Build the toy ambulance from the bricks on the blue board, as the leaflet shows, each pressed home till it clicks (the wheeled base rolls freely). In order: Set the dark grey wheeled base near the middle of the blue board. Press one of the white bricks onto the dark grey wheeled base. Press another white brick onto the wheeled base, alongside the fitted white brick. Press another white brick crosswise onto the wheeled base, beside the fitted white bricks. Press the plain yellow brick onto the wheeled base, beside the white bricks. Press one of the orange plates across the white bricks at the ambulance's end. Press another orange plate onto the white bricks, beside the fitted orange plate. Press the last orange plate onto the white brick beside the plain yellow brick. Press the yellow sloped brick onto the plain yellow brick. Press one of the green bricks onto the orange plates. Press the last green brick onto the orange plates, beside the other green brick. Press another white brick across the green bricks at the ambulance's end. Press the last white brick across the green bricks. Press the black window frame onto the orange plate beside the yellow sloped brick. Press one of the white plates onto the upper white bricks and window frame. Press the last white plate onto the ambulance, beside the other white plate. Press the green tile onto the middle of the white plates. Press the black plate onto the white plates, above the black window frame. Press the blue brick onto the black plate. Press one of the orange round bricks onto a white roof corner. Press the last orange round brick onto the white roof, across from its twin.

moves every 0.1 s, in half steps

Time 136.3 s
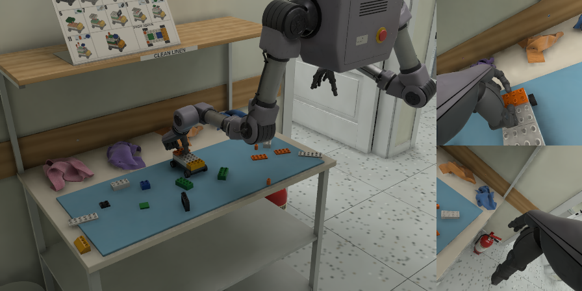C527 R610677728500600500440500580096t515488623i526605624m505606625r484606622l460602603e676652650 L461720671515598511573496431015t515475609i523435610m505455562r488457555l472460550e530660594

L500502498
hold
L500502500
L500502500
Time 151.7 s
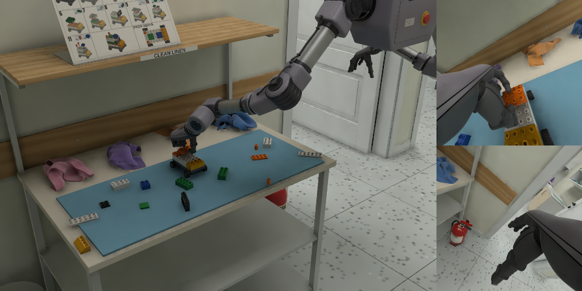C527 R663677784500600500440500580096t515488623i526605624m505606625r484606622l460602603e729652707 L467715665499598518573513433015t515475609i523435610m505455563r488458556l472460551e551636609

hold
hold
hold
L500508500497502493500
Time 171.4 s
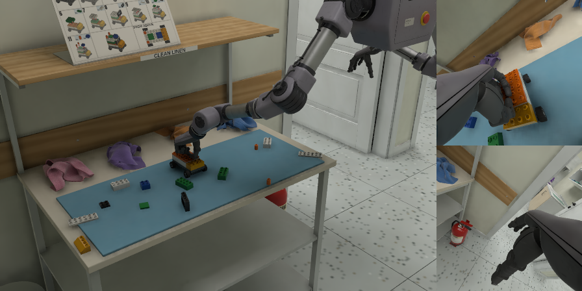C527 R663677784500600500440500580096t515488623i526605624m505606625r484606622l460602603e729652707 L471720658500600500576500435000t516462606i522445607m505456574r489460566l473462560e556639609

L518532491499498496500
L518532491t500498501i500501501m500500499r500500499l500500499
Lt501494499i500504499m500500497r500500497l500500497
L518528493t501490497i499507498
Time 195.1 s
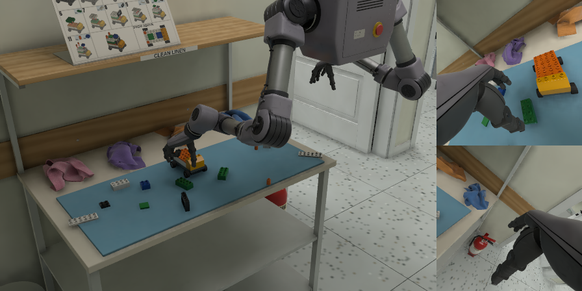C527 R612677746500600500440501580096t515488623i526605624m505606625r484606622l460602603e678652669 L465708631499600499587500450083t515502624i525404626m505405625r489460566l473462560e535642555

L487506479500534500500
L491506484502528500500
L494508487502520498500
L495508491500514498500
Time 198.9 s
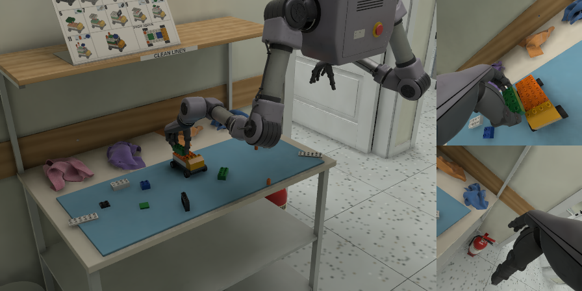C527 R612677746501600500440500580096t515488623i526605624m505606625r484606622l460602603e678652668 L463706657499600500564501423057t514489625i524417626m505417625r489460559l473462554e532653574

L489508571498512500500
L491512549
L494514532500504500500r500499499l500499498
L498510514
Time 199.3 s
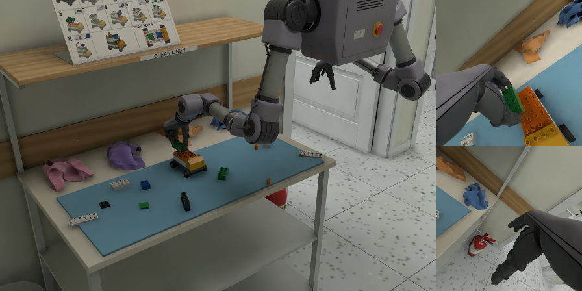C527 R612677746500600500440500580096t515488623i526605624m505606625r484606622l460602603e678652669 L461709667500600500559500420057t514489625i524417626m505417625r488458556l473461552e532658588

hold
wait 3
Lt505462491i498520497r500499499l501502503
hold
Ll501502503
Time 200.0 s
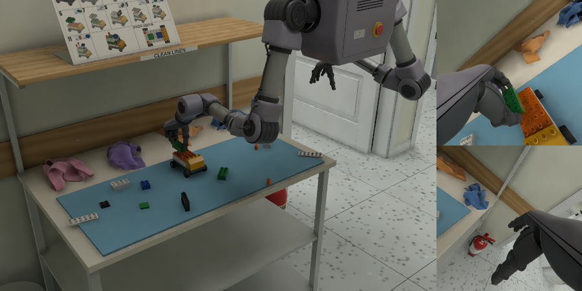C527 R612677746500600500440500580096t515488623i526605624m505606625r484606622l460602603e678652669 L461709667500600500559500420057t515489625i524417626m505417625r488457556l473462553e532658589

hold
hold
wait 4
L500506500
L500514500500502500500
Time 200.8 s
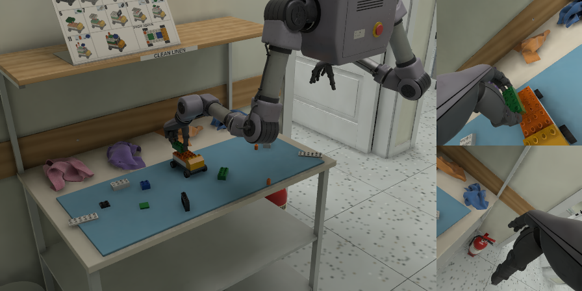C527 R612677746500600500440500580096t515488623i526605624m505606625r484606622l460602603e678652669 L461709667500600500559500420057t516489625i524417626m505417625r488457555l473463555e532658589

L500518500
L500516500
L500512500
L500508500
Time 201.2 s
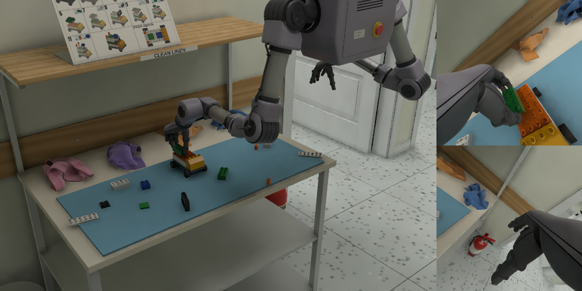C527 R612677746500600500440500580096t515488623i526605624m505606625r484606622l460602603e678652669 L461713667500600500559500419057t516489625i524417626m505417625r488457555l473463555e532658590

L500506500
L500506500
L500506500
L500504500
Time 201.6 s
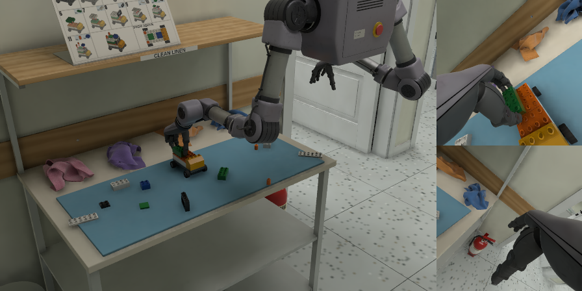C527 R612677746500600500440500580096t515488623i526605624m505606625r484606622l460602603e678652669 L461714667500600500559500419057t516489625i524417626m505417625r488457555l473463555e533658590

L500502500
L500502500
hold
hold
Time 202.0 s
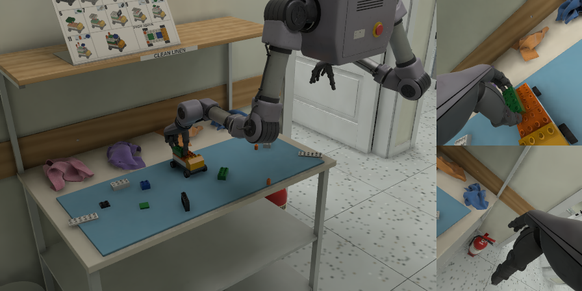C527 R612677746500600500440500580096t515488623i526605624m505606625r484606622l460602603e678652669 L461714667499600500559500419057t515489625i524417625m505417625r488457555l473463555e533658590

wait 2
L502506500
L504512499
L507518495
L510522492498500498500
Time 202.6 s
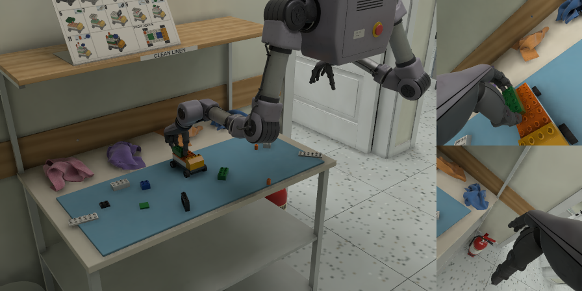C527 R612677746500600500440500580096t515488623i526605624m505606625r484606622l460602603e678652669 L461714667499600500559501419057t515489625i524417625m505417625r488457555l473463555e533658590

L510528490
L512532490497500495500
L512530490
L512528492
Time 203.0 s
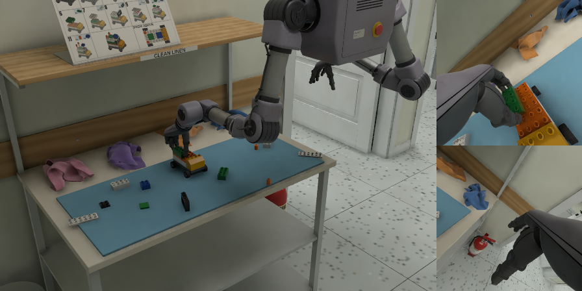C527 R611677746500600500440500580096t515488623i526605624m505606625r484606622l460602603e678652669 L461715666500600500558500419057t515490625i524418625m505418625r488457555l473463555e533658590

hold
L507518495498500498500
L504510499500500500500
L502510498
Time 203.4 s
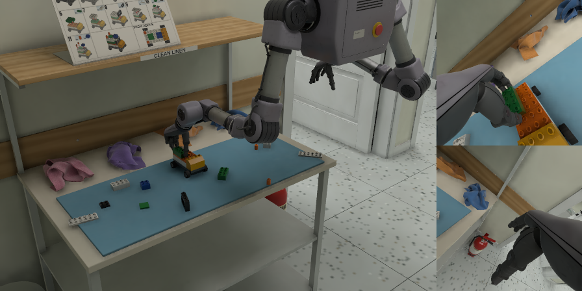C527 R612678746500600500440500580096t515488623i526605624m505606625r484606622l460602603e678652669 L461715666500600500558500419057t515490625i524418625m505418625r488457555l473463555e533659590

hold
hold
L505510497
hold
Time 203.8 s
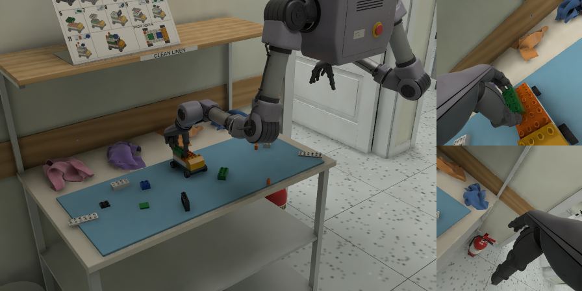C527 R612677746500600500440500580096t515488623i526605624m505606625r484606622l460602603e678652669 L461715667500600500559500419057t515490625i524418625m505418625r488457555l473463555e533659590

L502508498t502480498i499510500m500510499
L500502502500500500500t501500500i500501500m500501500
L500500502t500501500i500499500m500499500
hold
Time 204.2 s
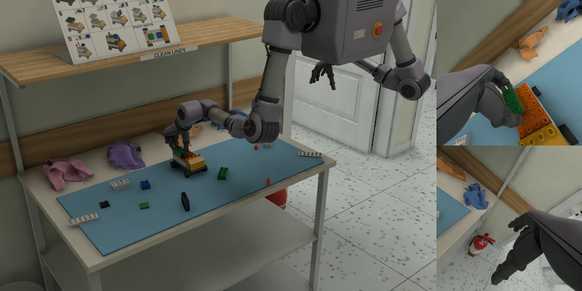C527 R612677746500600500440500580096t515488623i526605624m505606625r484606622l460602603e678652669 L461715667500600500559500419061t516493625i524417625m505417625r488457555l473463555e533659591

L500500500t500499500i500499500m500499500
Lt500499500i500499500m500499500
Lt500504500i500495500m500495500r500500501
Lt500508500i501491500m500491500r500502505l500500502
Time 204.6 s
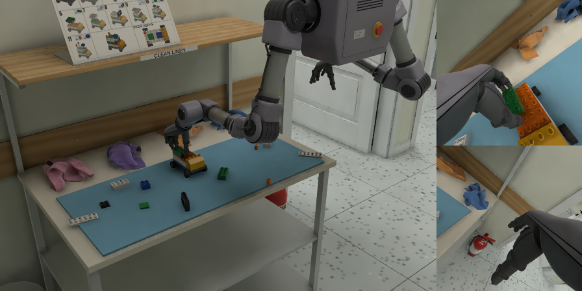C527 R612677746500600500440500580096t515488623i526605624m505606625r484606622l460602603e678652669 L461715667500600500559500419064t515493625i524414625m505415625r488457555l473463555e533659591

Lt500506500i501493500m500493500r500501505l500499504
Lt500502500i500498500m500497500r500501505
L500490502t500501500i500498500m500498500r500501505
L500472502t500503500i500496500m500496500r500501505l500500501
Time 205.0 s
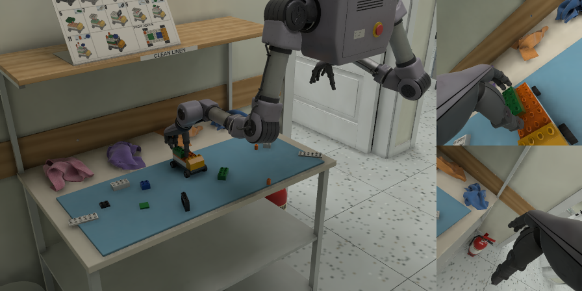C527 R612677746500600500440500580096t515488623i526605624m505606625r484606622l460602603e678652669 L461715667500600500559500419076t515499625i525408625m505408625r488459562l473462558e533658591

L509462495500506500500r500501504l500500501
L529462485500518500500i500498500
L549472476500530500500
L558482472500538500500
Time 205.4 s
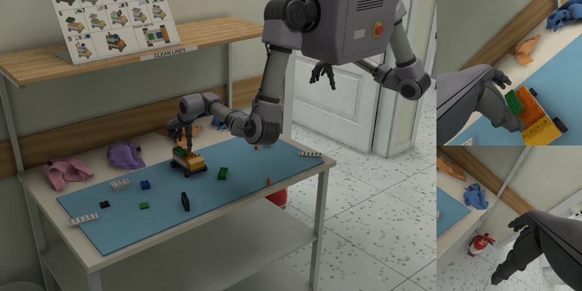C527 R612677746500600500440500580096t515488623i526605624m505606625r484606622l460602603e678652669 L466707664499600500549500413083t515502625i525404625m505404625r489460566l473462559e533657583

L560490472500540500500
L562492472500540498500
L562496472500540498500
L562498470500540498500
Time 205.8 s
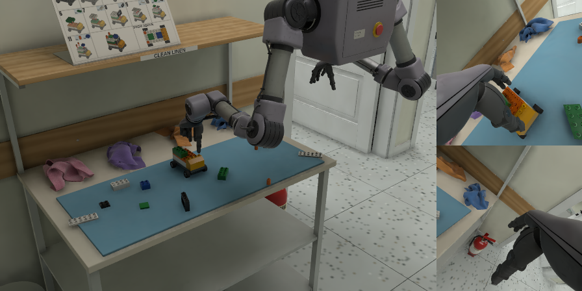C527 R612677746500600500440501580096t515488623i526605624m505606625r484606622l460602603e678652669 L477705659499600500527500404083t515502625i525404625m505404625r489460566l473462559e534653572

L562500470500542498500
L562502470500540498500
L557504474500538498500
L551508477498532498500
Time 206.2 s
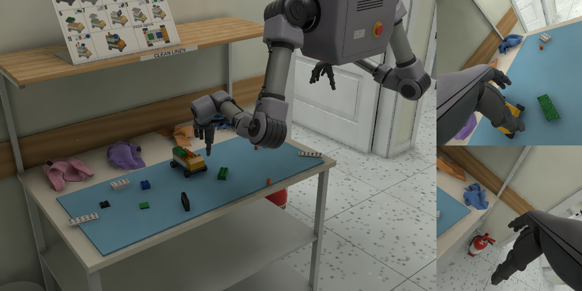C527 R612677746500600500440501580096t515488623i526605624m505606625r484606622l460602603e678652669 L491705653499600500496500400083t515502625i525404625m505404625r489460566l473462559e535648563

L538510482498526498500
L526512488500518498500
L516512493500510500500
L507508495500504500500
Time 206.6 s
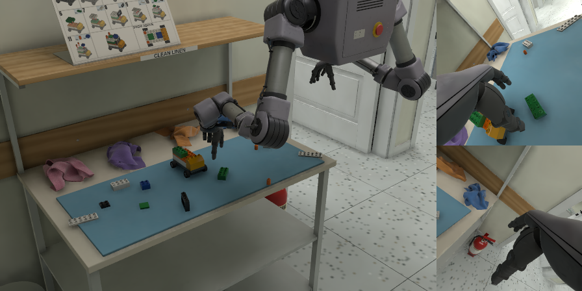C527 R612677746500600500440500580096t515488623i526605624m505606625r484606622l460602603e678652669 L497708650499600500482500402083t515502625i525404625m505404625r489460566l473462559e536647561

hold
hold
hold
L513514498
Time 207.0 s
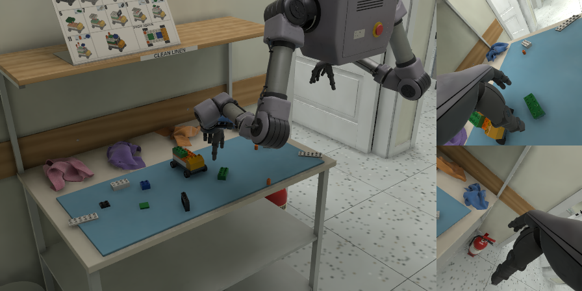C527 R612677746500600500440500580096t515488623i526605624m505606625r484606622l460602603e678652669 L497708650499600500481500402083t515502625i525404625m505404625r489460566l473462559e536647561

L525532496
L529550495
L523560496
L513564496500502500500
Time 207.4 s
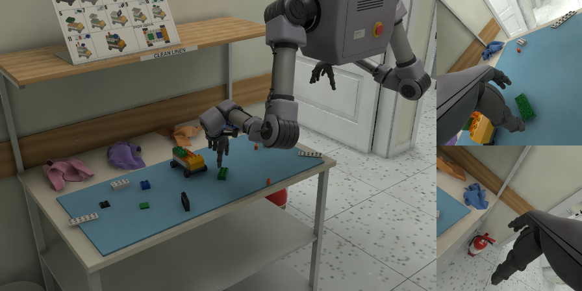C527 R612677746500600500440500580096t515488623i526605624m505606625r484606622l460602603e678652669 L502717649500600500481500402083t515502625i525404625m505404625r489460566l473462559e544650564

L509564497
L504556499
L502540500
L500522500
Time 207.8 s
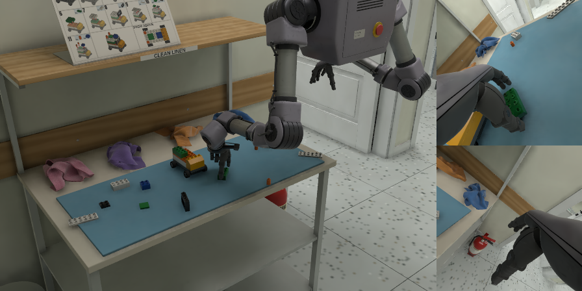C527 R612677746500600500440500580096t515488623i526605624m505606625r484606622l460602603e678652669 L503728649500600500480500402083t515502625i525404625m505404625r489460566l473462559e547653569

hold
hold
hold
Lt500497500i500503500m500504500
L498500502t500494500i499507500m500507500
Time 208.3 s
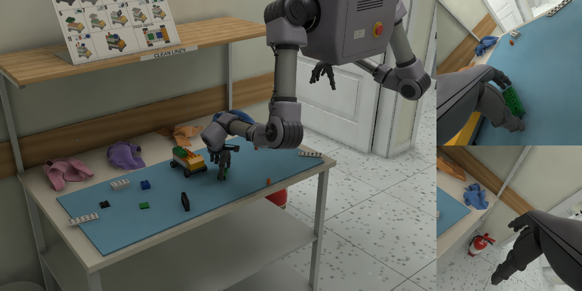C527 R612677746500600500440500580096t515488623i526605624m505606625r484606622l460602603e678652669 L503729649500600500481500402082t515502625i525405626m505405625r489460566l473462559e547653570

Lt500491500i499509500m500510500
Lt500490500i499510500m500511500
Lt500489500i499511500m500511500
L500498498t500490500i499511500m500510500
